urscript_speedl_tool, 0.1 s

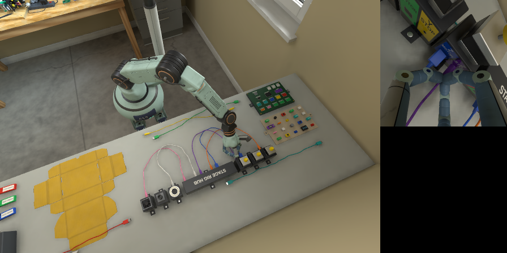R 202 985 299, 25 81 -53, -75 -19 -63, 0, tips 0 -9 133, 5 3 130, -7 7 134. Base. Camera 1019, -4 90 44, 100 4 0

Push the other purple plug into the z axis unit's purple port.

speedl(in_tool([-0.019, -0.008, -0.014, 0.00, 0.00, 0.00]), a=5)
rq_move(235)
set_thumb([0.000, 0.000, 0.000])
set_index([0.000, 0.000, 0.000])
set_middle([0.000, 0.000, 0.000])
set_base([0.003, 0.000, -0.01])
